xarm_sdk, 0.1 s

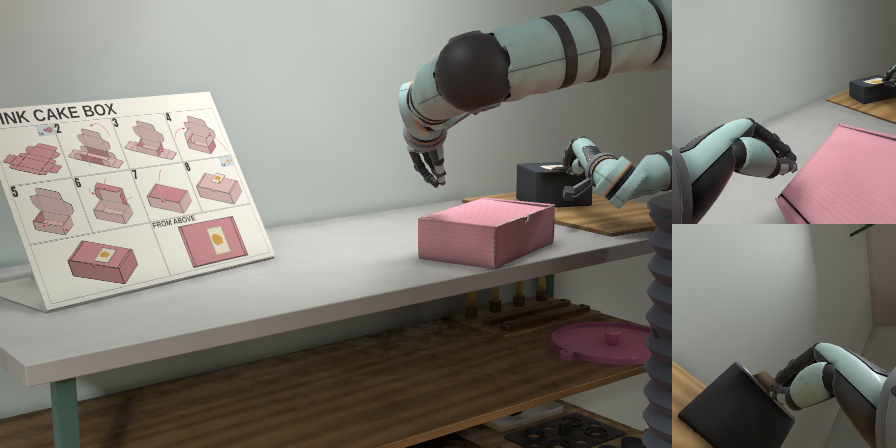R 517 -282 95, 69 -56 -47, 36 -30 88, 0, tips 13 33 104, 18 42 105, 4 43 105. L 501 170 130, -6 -53 -84, -94 32 -13, 0, tips 13 -37 105, 18 -45 105, 3 -42 105. Base. Camera -455 1507 385, 65 -74 -20, -75 -66 -2
right.set_servo_cartesian([517.2, -281.8, 95.0, 118.0, -0.2, 50.9])
right.set_gripper_position(0)
right.move_thumb(13.1, 32.8, 104.0)
right.move_index(17.6, 42.5, 105.1)
right.move_middle(3.8, 43.0, 105.3)
left.set_servo_cartesian([501.0, 169.8, 130.0, -171.2, -31.5, -113.5])
left.set_gripper_position(0)
left.move_thumb(12.6, -37.3, 104.7)
left.move_index(17.9, -45.3, 105.2)
left.move_middle(3.2, -41.6, 105.1)
base.move(0.0, 0.0, 0.0)

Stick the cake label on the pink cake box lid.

right.set_servo_cartesian([512.8, -278.3, 110.5, 118.0, -0.3, 50.9])
right.move_thumb(13.0, 38.4, 102.1)
right.move_index(17.2, 37.1, 103.2)
right.move_middle(3.4, 40.4, 103.9)
left.set_servo_cartesian([500.7, 169.9, 130.3, -171.1, -31.4, -113.5])
left.set_gripper_position(1)
left.move_thumb(12.9, -40.3, 103.8)
left.move_index(17.3, -42.6, 104.3)
left.move_middle(3.4, -40.9, 104.8)
